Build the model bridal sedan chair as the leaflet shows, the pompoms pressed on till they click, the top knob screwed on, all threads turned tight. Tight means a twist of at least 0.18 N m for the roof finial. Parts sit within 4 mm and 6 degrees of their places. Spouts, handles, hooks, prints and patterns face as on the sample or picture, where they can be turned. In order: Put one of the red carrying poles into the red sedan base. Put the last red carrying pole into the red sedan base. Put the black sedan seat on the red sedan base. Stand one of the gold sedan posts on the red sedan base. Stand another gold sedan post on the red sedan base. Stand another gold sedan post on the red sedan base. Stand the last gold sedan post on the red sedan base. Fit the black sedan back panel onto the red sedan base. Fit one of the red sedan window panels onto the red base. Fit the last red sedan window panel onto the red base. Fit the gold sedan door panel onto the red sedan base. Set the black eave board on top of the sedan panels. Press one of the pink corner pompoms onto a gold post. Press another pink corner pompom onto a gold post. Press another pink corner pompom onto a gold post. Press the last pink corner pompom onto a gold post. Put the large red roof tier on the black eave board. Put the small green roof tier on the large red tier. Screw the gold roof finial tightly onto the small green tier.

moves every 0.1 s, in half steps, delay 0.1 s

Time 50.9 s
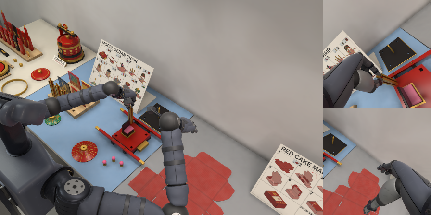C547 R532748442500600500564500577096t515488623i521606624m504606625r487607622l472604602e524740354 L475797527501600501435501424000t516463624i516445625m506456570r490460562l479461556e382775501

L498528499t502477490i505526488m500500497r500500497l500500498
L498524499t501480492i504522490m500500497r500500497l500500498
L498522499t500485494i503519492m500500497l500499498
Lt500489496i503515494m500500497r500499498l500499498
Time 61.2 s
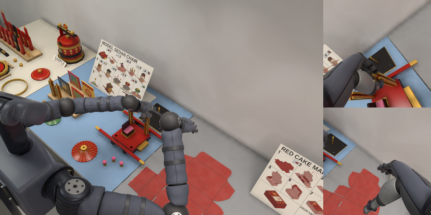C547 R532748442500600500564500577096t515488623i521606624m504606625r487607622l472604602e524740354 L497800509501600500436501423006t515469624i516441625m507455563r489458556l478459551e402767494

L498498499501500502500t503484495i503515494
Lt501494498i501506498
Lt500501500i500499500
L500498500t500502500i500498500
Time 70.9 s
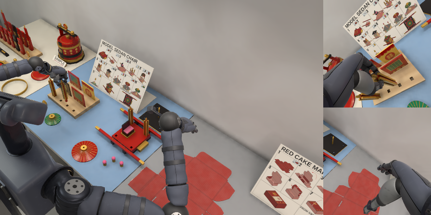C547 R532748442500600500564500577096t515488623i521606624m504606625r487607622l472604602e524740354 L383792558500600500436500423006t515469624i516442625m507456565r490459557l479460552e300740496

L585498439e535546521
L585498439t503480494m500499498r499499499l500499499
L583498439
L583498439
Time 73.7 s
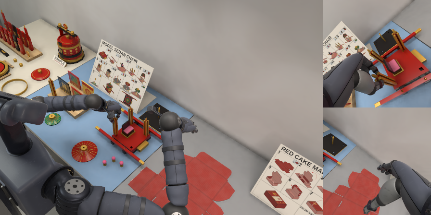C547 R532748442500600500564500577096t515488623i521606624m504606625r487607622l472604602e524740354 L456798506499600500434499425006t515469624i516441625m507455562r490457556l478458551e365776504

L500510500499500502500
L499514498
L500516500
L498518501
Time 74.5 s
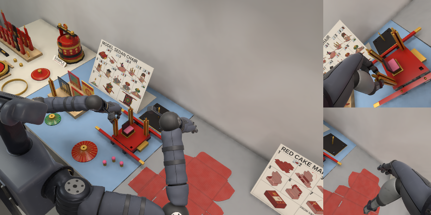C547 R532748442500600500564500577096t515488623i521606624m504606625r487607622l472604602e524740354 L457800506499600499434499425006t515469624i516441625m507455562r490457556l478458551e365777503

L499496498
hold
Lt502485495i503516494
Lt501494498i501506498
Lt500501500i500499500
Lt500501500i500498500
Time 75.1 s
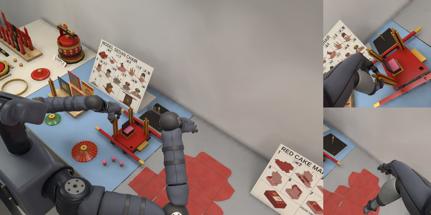C547 R532748442500600500564500577096t515488623i521606624m504606625r487607622l472604602e524740354 L457800506499600499434499425008t515470624i516440626m507455562r490457556l478458551e365777503

Lt500502500i500497500
Lt500503500i499496500
Lt500505500i499493500m500500502r500502504l500501501
Lt500502500m500501507r500501504l501502505
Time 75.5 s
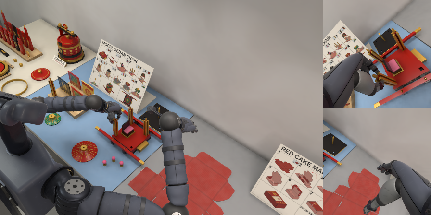C547 R532748442500600500564500577096t515488623i521606624m504606625r487607622l472604602e524740354 L457799506499600500434499425013t515473624i515436626m507455562r490457556l478458551e365777503

Li500497500m500501505r500503504l500501504
Lm499501507r500501505l501502504
L498498499r500501505l501502503
L498488499m500500505r500499503l501501503
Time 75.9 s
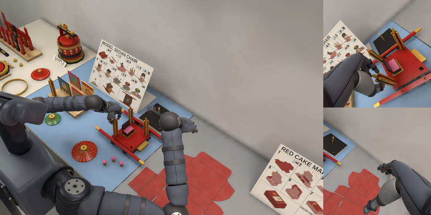C547 R532748442500600500564500577096t515488623i521606624m504606625r487607622l472604602e524740354 L457800506499600499434499425016t515475624i515431626m506457570r490460563l478461556e365777503

L498476499m500500502r500500502
L497472497500498500500m500500502
L496474495r500500501l500500501
L497484497501498498500
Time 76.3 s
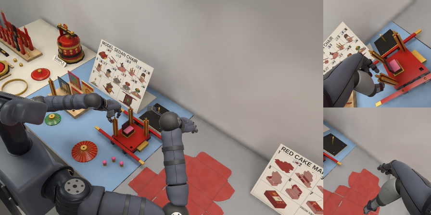C547 R532748442500600500564500577096t515488623i521606624m504606625r487607622l472604602e524740354 L456795505499600499435499424016t515475624i515431626m506457574r490460566l479461559e367775504

hold
L498500501500500500500
hold
Lt500497500i500505500
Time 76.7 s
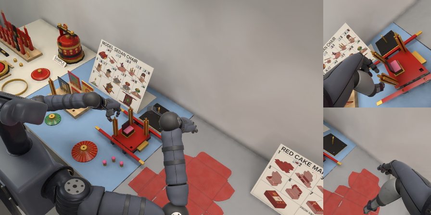C547 R532748442500600500564500577096t515488623i521606624m504606625r487607622l472604602e524740354 L456793505500600500435500424016t515475624i515431626m506457574r490460566l479462559e367775504

L502502499t500496500i500506500
Lt500496500i500507499
L500504500t500496500i501507499
L499504502t500496500i501505500
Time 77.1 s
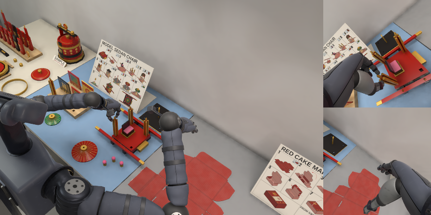C547 R532748442500600500564500577096t515488623i521606624m504606625r487607622l472604602e524740354 L456794505500600500435500424007t515470624i516439625m506457574r490460566l479462559e367775504

L499504502i501504500
L500506500t500496500i500503500
L499510498t500496500
L499514498t500496500
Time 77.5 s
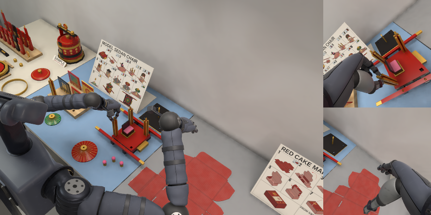C547 R532748442500600500564500577096t515488623i521606624m504606625r487607622l472604602e524740354 L456795505500600500435500424000t515465624i516443625m506457574r490460566l479462559e366776504

L499520498t500495498i501505498
L499526496t502482493i503518492m500500497r500500498l500499498
L498528499t503471487i505528486r500500497l501500497
L498526501t504467483i507532482m500500497r500500497l501499497
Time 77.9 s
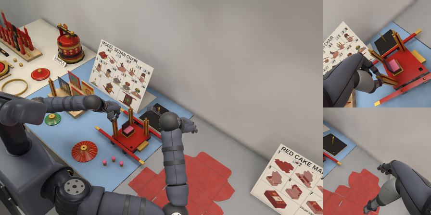C547 R532748442500600500564500577096t515488623i521606624m504606625r487607622l472604602e524740354 L456798504501600500435501424000t516463624i516444625m506456572r490460564l479461557e365777503

L498520501t504467482i507533480m500500497r500500497l501499497
Lt504469484i507533481m500500497r500500497
Lt503472486i506531483m500500497r500500497l500500498
Lt503474488i506529485m500500497r500500497l500500498
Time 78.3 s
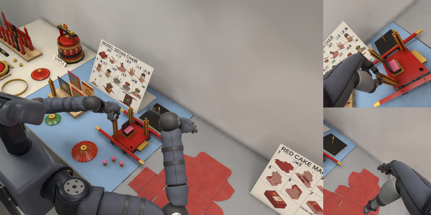C547 R532748442500600500564500577096t515488623i521606624m504606625r487607622l472604602e524740354 L456798505501600501435502424000t516462623i516444625m506456568r490460560l479460554e365777503

Lt502480492i504523490
L498502499t500492497i501509497m500500501r500500501l501500500
L498482499t500501500i500499500l500500501
L496458501499498502500t500502500i500498500
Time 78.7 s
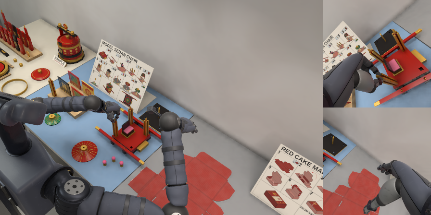C547 R532748442500600500564500577096t515488623i521606624m504606625r487607622l472604602e524740354 L456797505500600500435500424000t516462623i516443625m506456568r490460560l479460553e365777503

L490442507500494500500t500503500i500497500l500500501
L465450524500482500500t500504500i499496500m500500501e488474518
L438466544498472501500t499513501i499487500m500500502r500500502l500500502
L423482557498466501500t499517501i499484500m500501503
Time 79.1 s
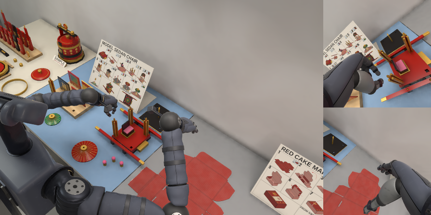C547 R532748442500600500564500577096t515488623i521606624m504606625r487607622l472604602e524740354 L448787510500600500445500416007t516469624i515437625m506456570r490460561l478460555e363772507

L420494562500464500500m500501503r500500502
L420498562500464500500i500494500m500500502r500500502l500500502
L419500560501464502500t500503500i500498500m500499502r500500502
L421500558501464502500r500500502
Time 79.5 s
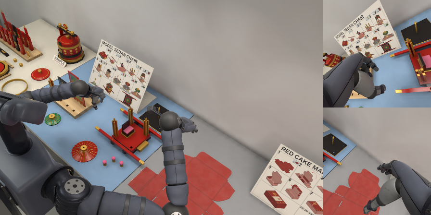C547 R532748442500600500564500577096t515488623i521606624m504606625r487607622l472604602e524740354 L430786523500600499470499404027t515482624i515424625m506457573r490460564l478460557e349771507

L421500560500466500500r500500502l500500502e440484500
L419500560500466500500m500500501
L419498560501464502500l501500501
L421500560501464502500l501501501
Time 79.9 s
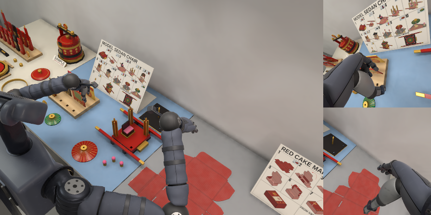C547 R532748442500600500564500577096t515488623i521606624m504606625r487607622l472604602e524740354 L412786536500600499497499400028t515483624i515424625m506456574r490460566l478460559e337768507

L421500560500464500500
L419500558500464500500
L419498560501464502500e457478495
L419500560501464502500
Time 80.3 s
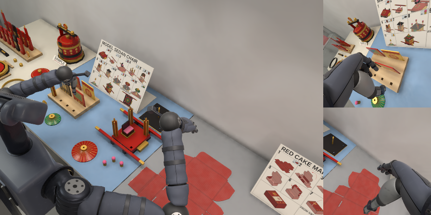C547 R532748442500600500564500577096t515488623i521606624m504606625r487607622l472604602e524740354 L395786549500600499524499403028t515483624i515424625m506456574r490460566l479461560e327764505

L421498560500464500500
L421500560500466500500
L421500560502466501500
L421500560502464501500
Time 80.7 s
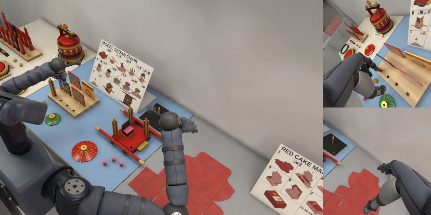C547 R532748442500600500564500577096t515488623i521606624m504606625r487607622l472604602e524740354 L377786563501600499549499413028t515483624i515424625m506456574r490460566l479461560e321761504

L419500560501464502500
L423504557500466500500e492484502
L428510554500468500500
L443520541501474502500
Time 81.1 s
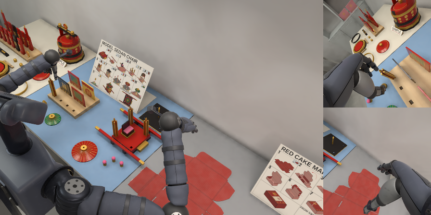C547 R532748442500600500564500577096t515488623i521606624m504606625r487607622l472604602e524739354 L360787575501600499570499429028t515483624i515424625m506456574r490460566l479461560e319758504

L466530526501482502500
L485522513502490501500
hold
hold
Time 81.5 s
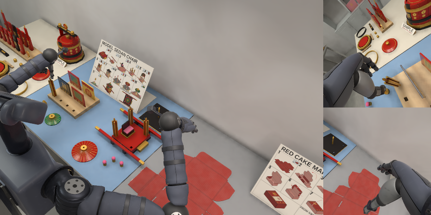C547 R532748442500600500564500577096t515488623i521606624m504606625r487607622l472604602e524739354 L355791579500600500576500435028t515483624i515424625m506456574r490460566l479461560e320759504

hold
L499518498t500497500i500503500
L498538501500498500500t500495500i500505500
L498550501i500505500
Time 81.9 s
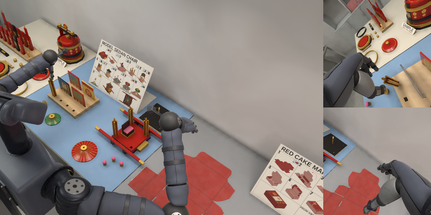C547 R532748442500600500564500577096t515488623i521606624m504606625r487607622l472604602e524739354 L355795579500600500577500436024t515480624i515427625m506456574r490460566l479461560e320760504

L500550500t500496500i500505500
L500540500t500496500i500505500
L499528498t500496500i500505500
L499514498t500496500i500505500
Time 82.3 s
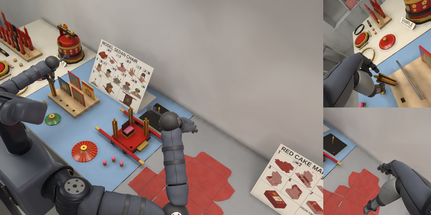C547 R532748442500600500564500577096t515488623i521606624m504606625r487607622l472604602e524739354 L355804579500600500577500436016t515475624i515433626m506456574r490460566l479461560e320763502

Lt500496500i500505500
Lt500496500i500505500
Lt500496500i501506500
Lt500496500i501506500
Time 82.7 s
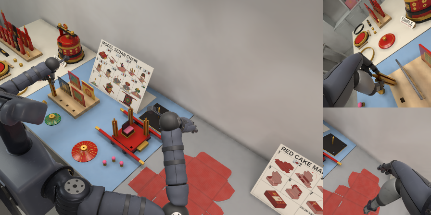C547 R532748442500600500564500577096t515488623i521606624m504606625r487607622l472604602e524739354 L355804579500600500577500436009t515471624i516439626m506456574r490460566l479461560e320763502

Lt500498499i500503499
Lt501493498i501507497m500500498r500500498l500499498
Lt501488497i502511496m500500497r500500497l501500497
Lt501488497m500500497r500500497l501500497
Lt501487496i502511496m500500497r500500497l501500497
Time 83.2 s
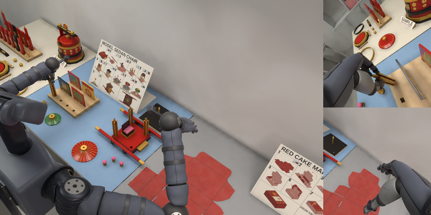C547 R532748442500600500564500577096t515488623i521606624m504606625r487607622l472604602e524739354 L355804579500600500577500436007t515470624i516440625m506456572r490460564l479461557e320763502

Li501512496m500500497r500500497
Lm500500497r500500497l500500498
Lt501492498i501509497m500500497r500500497l500500498
Lm500500497l500500498
